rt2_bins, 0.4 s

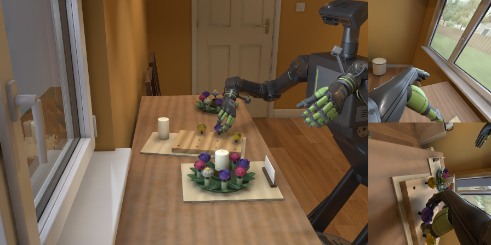R 434 -275 906, 59 -3 -81, 6 100 1, 41, tips 15 18 125, 24 74 126, 6 74 125, -10 40 66, -21 39 60. L 441 330 1188, 78 -34 -53, -43 -90 -6, 96, tips 15 12 123, 21 -106 124, 4 -106 125, -13 -107 122, -28 -104 102. Base. Camera 1128 1278 1585, -30 -88 -36, -95 32 -1

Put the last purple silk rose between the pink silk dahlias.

0 128 128 128 128 128 128 193 129 136 126 127 124 127 128 127 127 128 127 125 129 129 125 128 128 128 128 128 128 0 128 128 128 128 128 128 128 128 128 128 128 128 128 128 128 128 128 128
